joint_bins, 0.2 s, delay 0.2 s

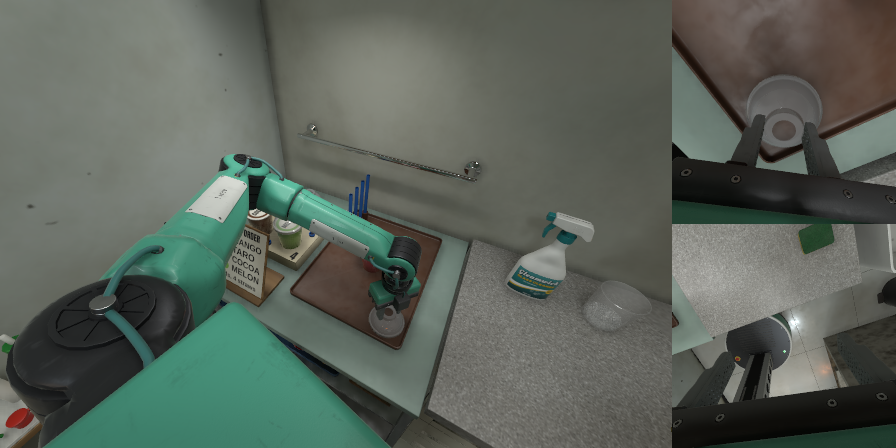R joints -23 133 36 112 -51 81 -140, 489 -308 449, 0 0 -100, 0 -100 0, 110. L joints 75 45 -102 113 -109 74 -47, 485 185 56, 0 0 -100, 87 -49 0, 40. Torso joints 743. Base. Head 40 42. Camera 119 53 691, 57 48 -67, 64 -77 0

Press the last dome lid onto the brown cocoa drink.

128 128 128 128 128 128 128 255 133 134 131 133 133 132 125 84 128 128 128 128 128 128
